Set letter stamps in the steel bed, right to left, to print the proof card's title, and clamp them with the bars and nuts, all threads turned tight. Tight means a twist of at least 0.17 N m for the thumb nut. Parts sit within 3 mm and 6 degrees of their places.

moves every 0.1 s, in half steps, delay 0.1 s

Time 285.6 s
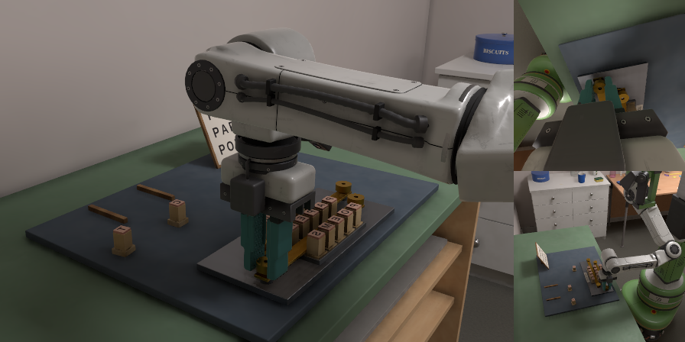C521 R503587392500600501425500567022e564526335

R504500500498606501500
R504500500497604499500e460440478
R506500499497604499500
R506500498497606499500
R506500498497606499500
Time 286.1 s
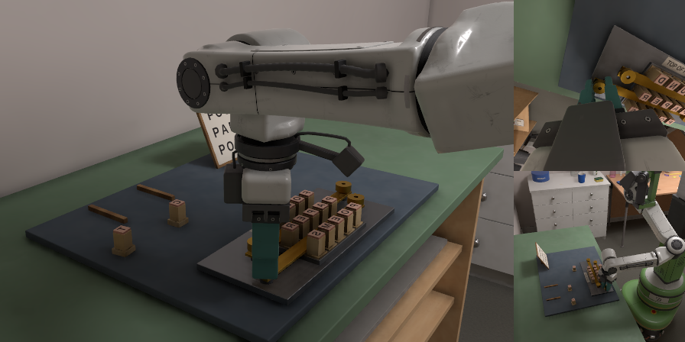C521 R503587392500600501511500599022e555511329

R506500498497606499500
R505500496497604499500
R505500496497604499500
R505500496496606500500e462446499
R505500496496606502500
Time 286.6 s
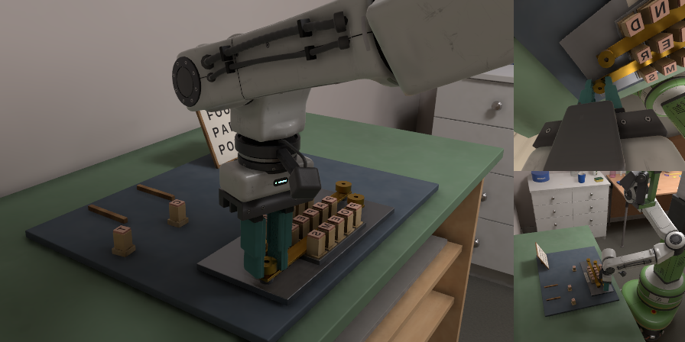C521 R503587392500600501588499548022e546499327

R504500494498606501500
R502500495498606501500
R502500495496606502500
R502500495496608502500e472462510
R501500497498608501500e485482506
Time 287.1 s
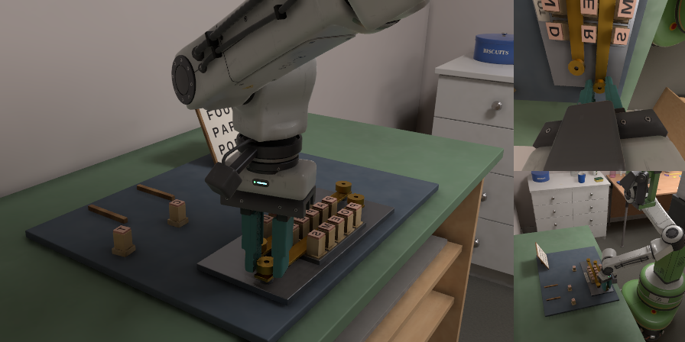C521 R503588392500600500590500457024e537487328

R504500498498584501500
R504500498500544500500
hold
hold
hold
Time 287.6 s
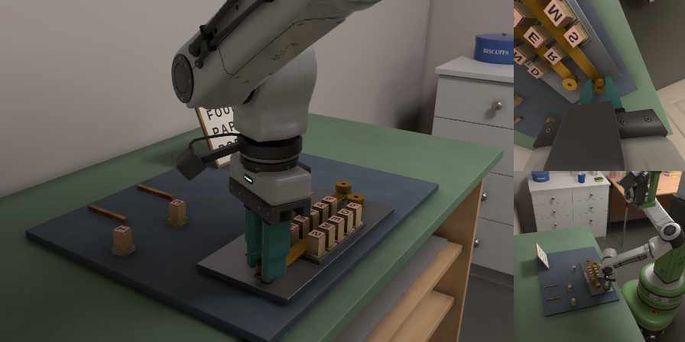C521 R503588392499600500551501414022e535483329

R504500498497538499500e507510497
R504500498498572501500
R504500498500558500500e498496501
R501500497500526500500
hold
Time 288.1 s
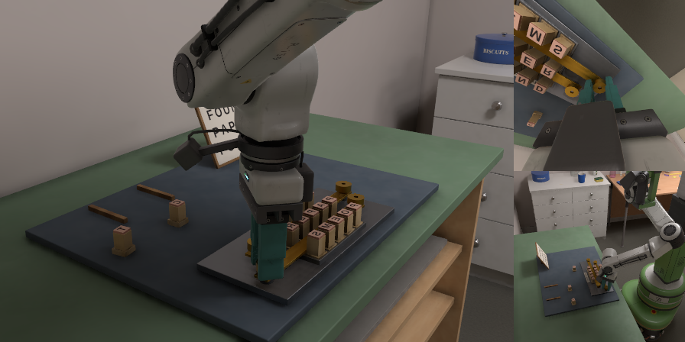C521 R503588392499600500521500402024e535483329

hold
R502500499499500498526
hold
hold
hold
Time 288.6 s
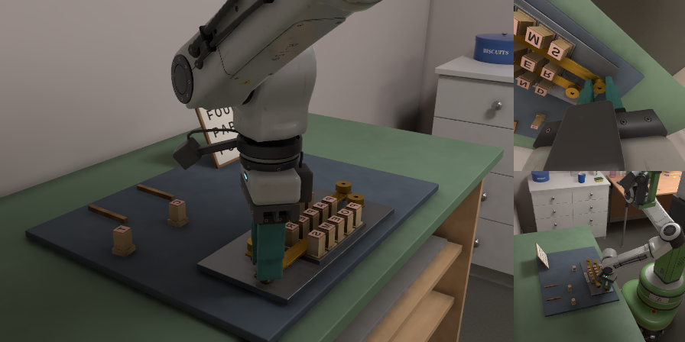C521 R503588392500600500518500402028e535483329

hold
hold
R500496500
R500482500e514502492
R504462498e528502484
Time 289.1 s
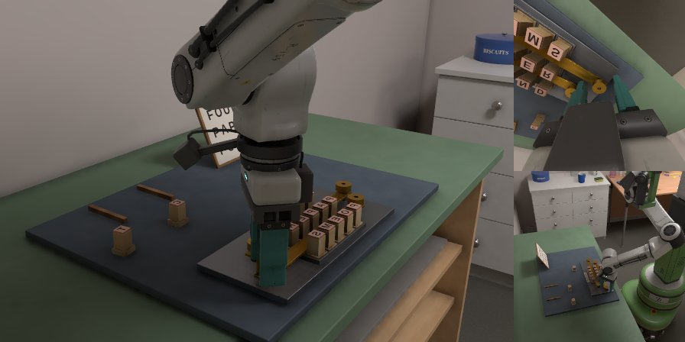C521 R503587392500600500518500402050e535483329

R512432493e532470478
R521406484e538440473
R532394478e545420472
R535402476
R524424485500500500500
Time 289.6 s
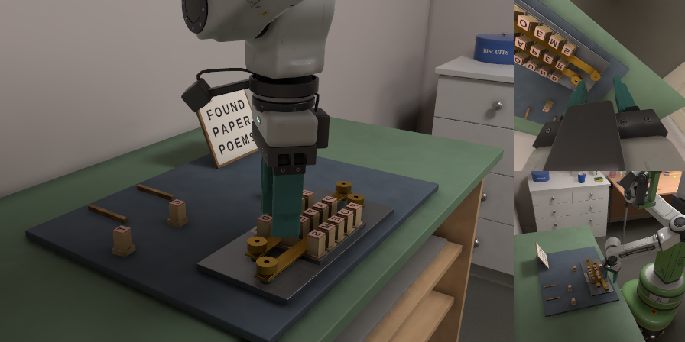C521 R507568389499600500518500402050e544473323

R510448493
R502474499
hold
hold
hold
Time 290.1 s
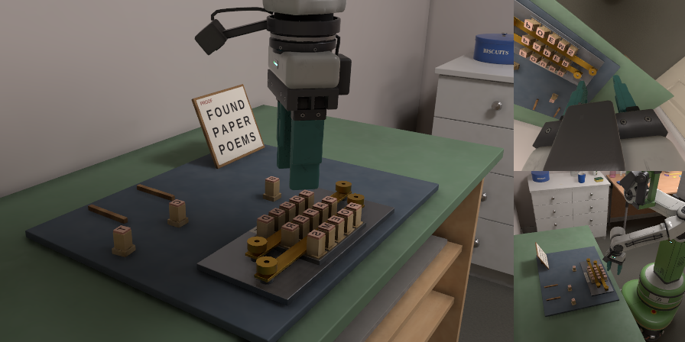C521 R511556387499600500518500402050e549463321

hold
hold
hold
hold
hold
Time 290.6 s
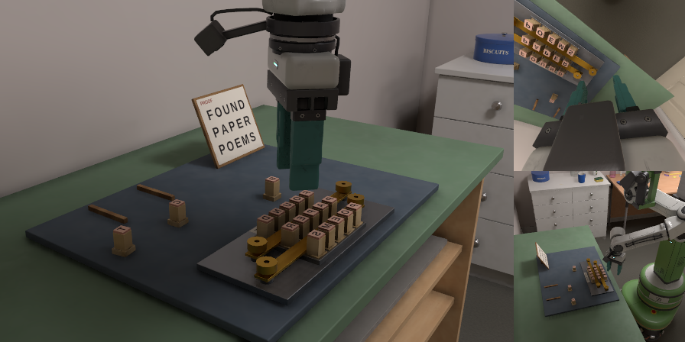C521 R511556387499600500518500402050e549464321

hold
hold
hold
hold
hold
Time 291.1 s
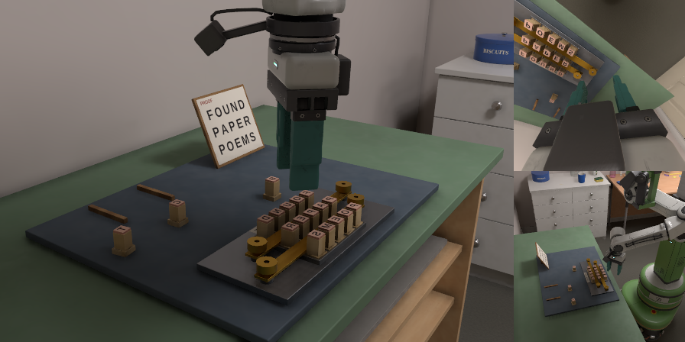C521 R511556387499600500518500402050e549464321

done
